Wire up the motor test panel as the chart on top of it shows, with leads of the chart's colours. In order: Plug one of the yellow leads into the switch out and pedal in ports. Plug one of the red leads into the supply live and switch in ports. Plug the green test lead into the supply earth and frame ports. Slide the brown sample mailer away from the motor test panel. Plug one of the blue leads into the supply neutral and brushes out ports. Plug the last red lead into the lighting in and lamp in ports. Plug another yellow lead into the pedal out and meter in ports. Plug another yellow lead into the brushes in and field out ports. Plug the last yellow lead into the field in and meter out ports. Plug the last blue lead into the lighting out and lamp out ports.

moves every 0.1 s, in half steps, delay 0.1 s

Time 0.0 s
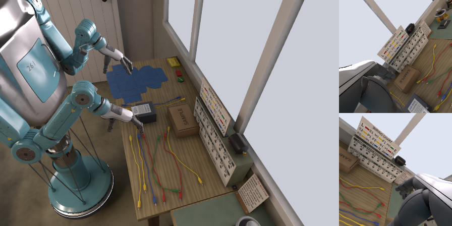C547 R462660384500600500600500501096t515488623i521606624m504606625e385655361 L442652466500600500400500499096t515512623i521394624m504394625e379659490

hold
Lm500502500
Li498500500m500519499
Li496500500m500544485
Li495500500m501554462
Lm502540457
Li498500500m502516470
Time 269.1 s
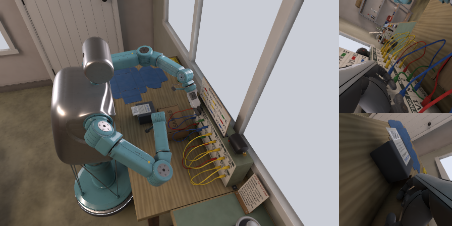C547 R498746463531595509471500596021t517522607i517572608m506543574e495709365 L541713463533594502471508595007t520469605i518438607m506455565e468666532

R514500505t500499499 L433462529504472501500t498500501m500502507
R514500505 L431480538504466501500m500500506
R514500505 L432490540502464501500t499501500m500500505
R514500505t499500500 L432492540503464503500m500500502
R513500503 L432494540503464503500m500500502e454434516
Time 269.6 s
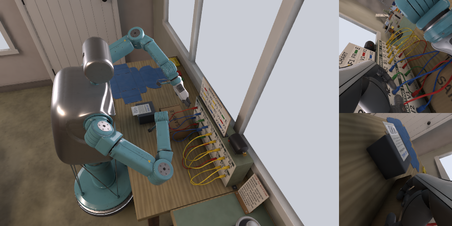C547 R501746464531595509471500596021t517521606i517572608m506543574e496708366 L525708473531594514446505584007t518469606i518437608m506457573e456644542

R515500502 L434492539504462501500e458446513
R515500502 L434492539504462501500e462460514
R514500505 L436494539505462503500
L436492541505462503500
R504500501t499500501 L438492538504464501500
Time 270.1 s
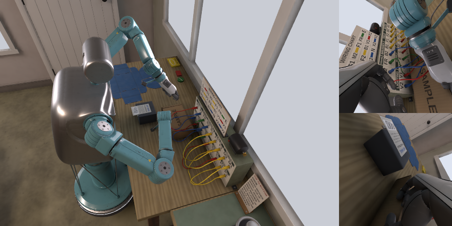C547 R504746465531595509471500596021t517521606i517572608m506543574e496708367 L507706484523593527421502561008t518469606i518437608m506457574e446634546

L448494532504470501500
L465496523504478501500
Rt498501500 L481498513
hold
hold
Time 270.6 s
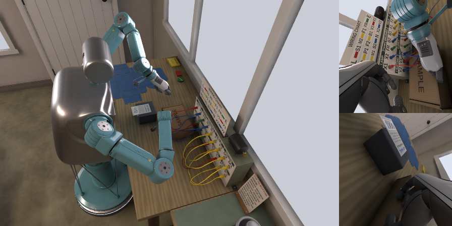C547 R504746465531595509471500596021t517522607i517572608m506543574e496708367 L498705489518593533412501548008t518469606i518437608m506457574e442630547

hold
hold
hold
R484500494t498500499i500499499
R464500488
R448496482
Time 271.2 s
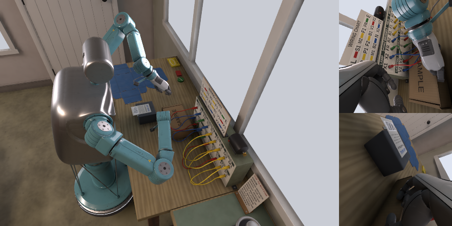C547 R499746463531595509471500596021t515522606i517572607m506543574e496709366 L498705489518593533412500548008t518469606i518437608m506457574e442630547

R443492479500498500500t501500500i500500501
R447486478
R458484480
R474488488
R490496494
